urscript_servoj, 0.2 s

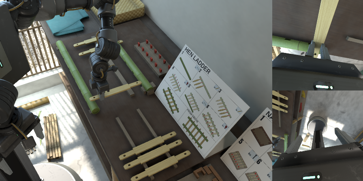R joints 120 17 -95 130 -74 24 -154, 373 -99 423, 0 0 -100, 0 -100 0, 110. L joints 51 73 -99 126 -55 -32 9, 247 406 74, -3 -4 -100, 83 -56 0, 19. Torso joints 920. Base. Camera 818 -301 1092, -32 59 -74, 88 48 0
servoj([2.0964, 0.2903, -1.6548, 2.2739, -1.2837, 0.4261, -2.6879]) # right
rq_move(0) # right
servoj([0.8983, 1.2693, -1.7324, 2.1964, -0.9583, -0.5536, 0.1543]) # left
rq_move(211) # left
set_torso([0.920])
set_base([0.000, 0.000, 0.0000])

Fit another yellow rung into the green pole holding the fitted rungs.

servoj([2.0969, 0.2902, -1.6545, 2.2750, -1.2839, 0.4257, -2.6867]) # right
servoj([0.7929, 1.4234, -1.7549, 2.2194, -0.7776, -0.5506, -0.0497]) # left
rq_move(255) # left
